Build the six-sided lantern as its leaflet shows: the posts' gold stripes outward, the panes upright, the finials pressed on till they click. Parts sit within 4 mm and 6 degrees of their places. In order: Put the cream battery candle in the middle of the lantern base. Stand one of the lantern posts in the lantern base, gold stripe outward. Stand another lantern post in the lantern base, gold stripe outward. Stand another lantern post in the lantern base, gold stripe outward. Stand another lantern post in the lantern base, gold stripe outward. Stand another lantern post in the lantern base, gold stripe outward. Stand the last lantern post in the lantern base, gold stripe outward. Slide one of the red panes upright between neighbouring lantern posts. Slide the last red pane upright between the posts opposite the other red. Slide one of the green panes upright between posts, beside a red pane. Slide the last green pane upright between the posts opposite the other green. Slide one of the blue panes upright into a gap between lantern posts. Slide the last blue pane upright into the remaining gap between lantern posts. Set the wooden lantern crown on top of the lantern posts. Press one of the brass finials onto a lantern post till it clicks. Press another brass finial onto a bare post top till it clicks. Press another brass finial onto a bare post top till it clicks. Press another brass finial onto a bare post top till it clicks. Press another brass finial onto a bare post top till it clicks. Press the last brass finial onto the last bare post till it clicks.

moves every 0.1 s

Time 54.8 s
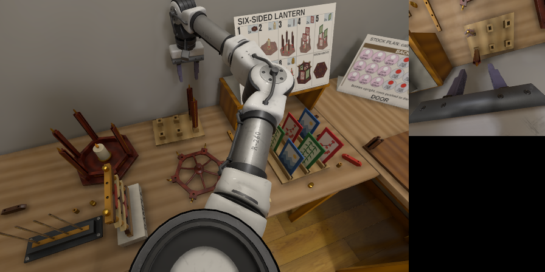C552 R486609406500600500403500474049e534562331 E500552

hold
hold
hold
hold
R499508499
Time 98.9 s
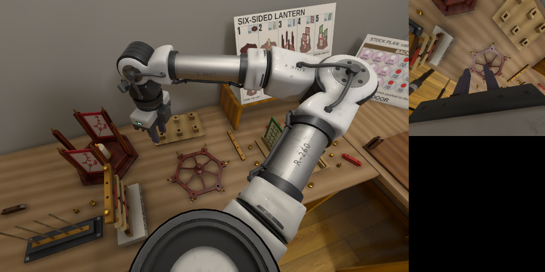C552 R471607336500600501536499593030e556549314 E500552

R567503505499513500500
R567503505499513500500
R567502505500514500500
R566502505500514499500
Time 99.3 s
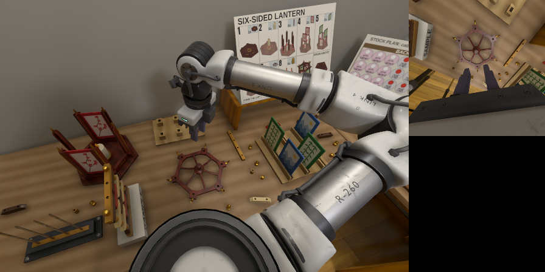C552 R500608337499600501554500584030e575552293 E500552

R566502505500513499500e527510451
R567502505500513499500
R567502505500514499500
R567502505500514499500
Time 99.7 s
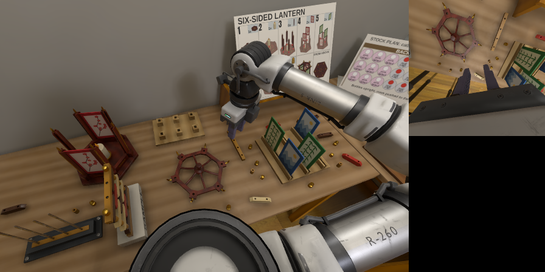C552 R528609339500600501570500572030e585556272 E500552

R567502505500514500500
R567502505500513500500
R566503505500513499500
R566503505500514499500
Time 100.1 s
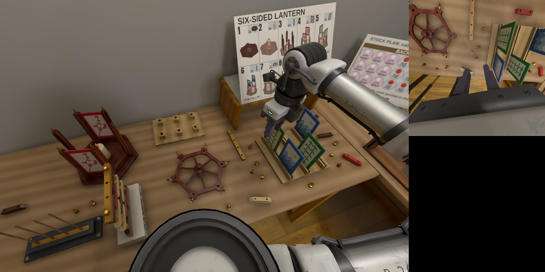C552 R556610341500600500582500557030e588558258 E500552

R567502506500514499500
R567502505500513499500
R564505505500513499500
R559508505500512499500
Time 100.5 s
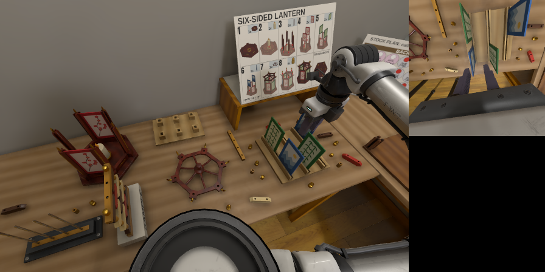C552 R584611342500600500592500539030e589559253 E500552

R547515504500510499500
R533521503500507499500
R517521502
R506517502
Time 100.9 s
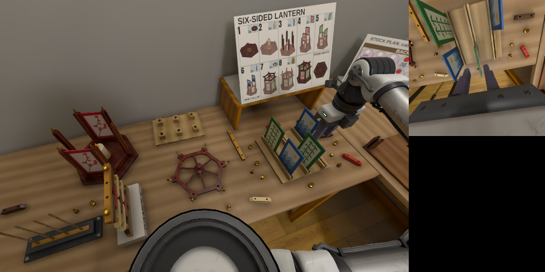C552 R596619343500600500595500532030e589563253 E500552

R501510501
hold
hold
hold
R499508500
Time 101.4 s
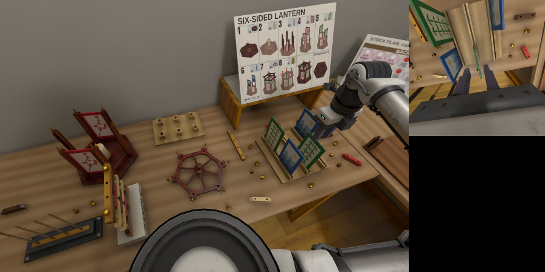C552 R596621343501600500595499532030e589564253 E500552

R499517500501501501500
R499524500
R500524500500500500500e501517500
R499520501e501515501
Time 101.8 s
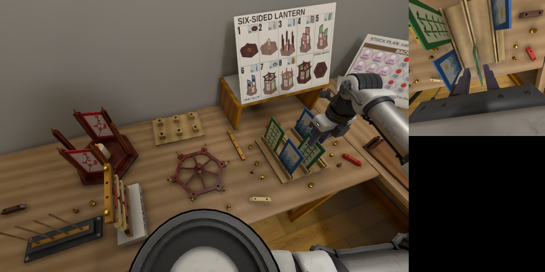C552 R596630343500600501595500531030e590570253 E500552

R500514501e501509501
R500508500
R500503499
hold
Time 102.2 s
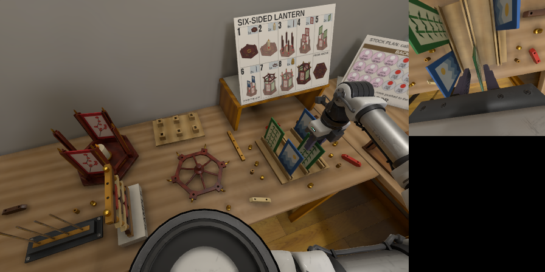C552 R596634343500600501595500531030e590573253 E500552

hold
R500500500500500500470
hold
hold
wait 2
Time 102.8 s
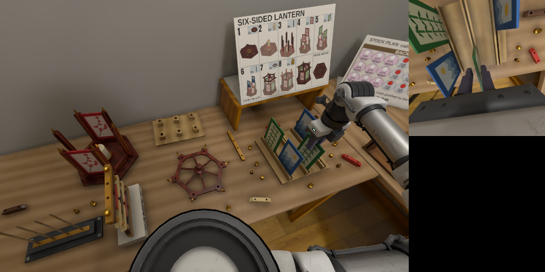C552 R596634343500600501595500531012e590573253 E500552

hold
hold
hold
R500498500
R500489500
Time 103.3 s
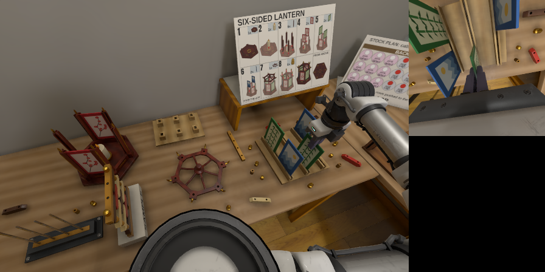C552 R596633343500600501595500531003e590573253 E500552

R500478500
R500469500
R500462500
R500452500
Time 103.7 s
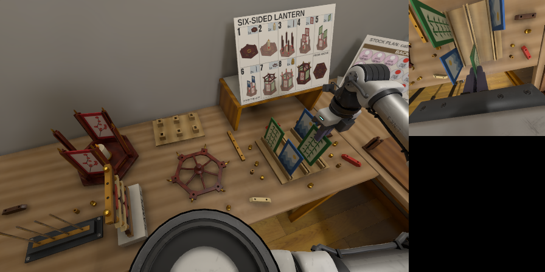C552 R595620343500600501595500531003e590567253 E500552

R497443501500501500500
R489439501500502500500
R479440500500503500500
R466447500500504500500
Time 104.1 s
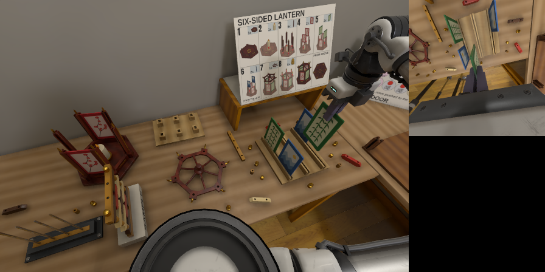C552 R589595343501600501596499528003e588554254 E500552

R454456500500505500500
R444470500499506501500
R438481500499507501500
R435489499500508501500
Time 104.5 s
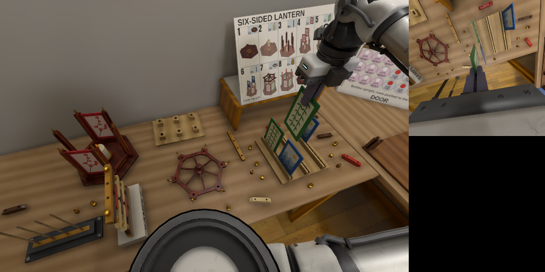C552 R565583343501600500598499519003e585544257 E500552

R434494499500508500500
R433496499500508501500
R433496500500508501500
R433496500500508501500e489494529
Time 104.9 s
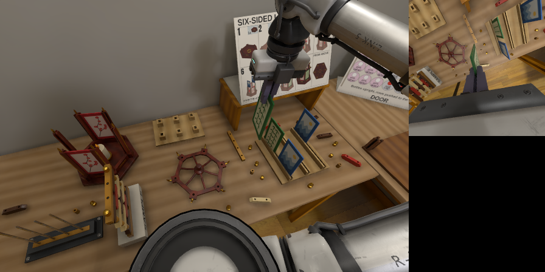C552 R538581343501600501600499508003e581537264 E500552

R433495500500508501500e488498535
R433496500500508501500e486498539
R433495499500508500500e482496543
R433496499500508500500e478498546
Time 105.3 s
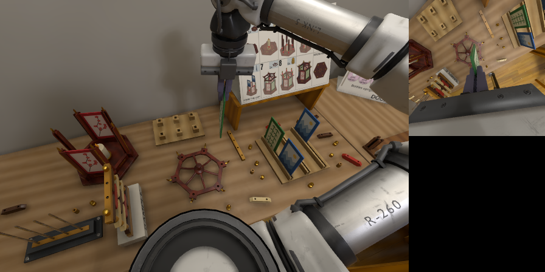C552 R509578343501600501600499496003e575535280 E500552

R434495499500508500500e474500548
R434495499500508501500e469499548
R434496499500508501500e464500547
R434496500500508501500e458499546
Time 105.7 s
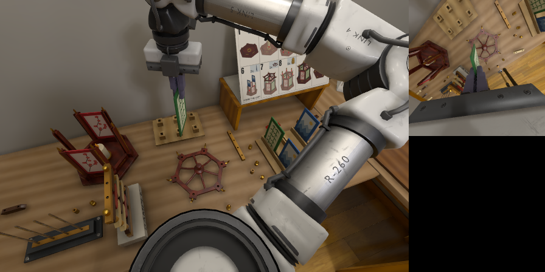C552 R482576343501600501599500484003e562534300 E500552

R434496500500507500500e454501545
R434495499500507500500e450496539
R434495499500508500500e447502537
R434496499500508501500e444501532
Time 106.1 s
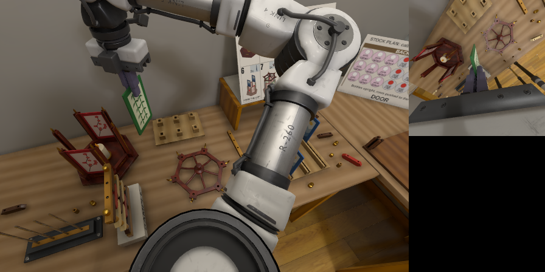C552 R454574343501600500596499473003e541534318 E500552

R434497499500508501500e443496524
R437500500501508500500e443497519
R441503499501507500500e444508519
R451510499501505501500e455512515
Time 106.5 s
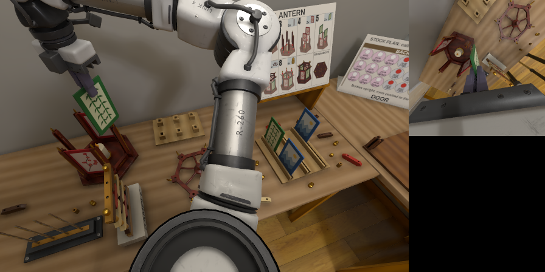C552 R428574343501600501593500463003e517534328 E500552

R463516500501504501500
R479517501
R492515500500501500500
R499509500
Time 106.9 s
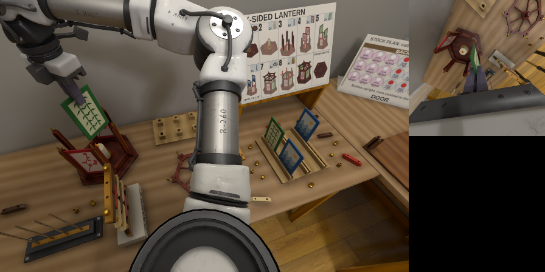C552 R420581343500600501592500460003e508538330 E500552

hold
hold
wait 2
R500505501
R500510500
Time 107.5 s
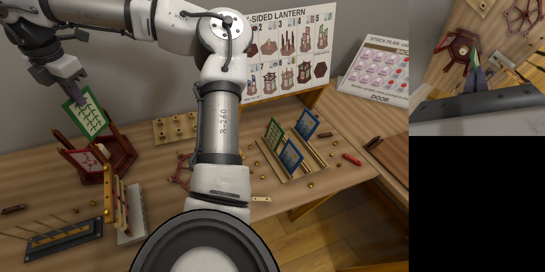C552 R420582343500600501592500460003e508538331 E500552

R500513500
R500513500
R500512500
R500509500
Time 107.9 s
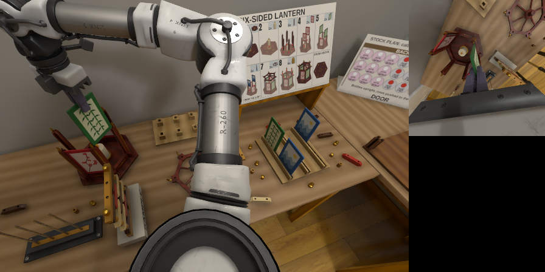C552 R420587343500600501592500460003e508540331 E500552

R500505500
hold
hold
hold
